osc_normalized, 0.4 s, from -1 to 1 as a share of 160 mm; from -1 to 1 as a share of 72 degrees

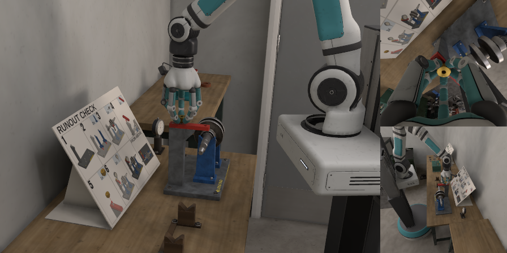R 419 -215 234, 0 0 -100, -94 35 0, 23, tips 0 -18 146, 18 -5 146, 11 17 146, -12 17 146, -19 -5 147. Base. Camera 515 1033 657, -9 -94 -34, -100 9 3

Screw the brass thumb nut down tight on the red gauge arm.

[-0.006, 0.005, 0.020, -0.001, 0.000, 0.117, 0.70, -0.006, -0.101, 0.051, 0.081, -0.032, 0.038, 0.096, 0.095, 0.075, -0.077, 0.094, 0.058, -0.127, -0.026, 0.064, 0.000, 0.000, 0.000]
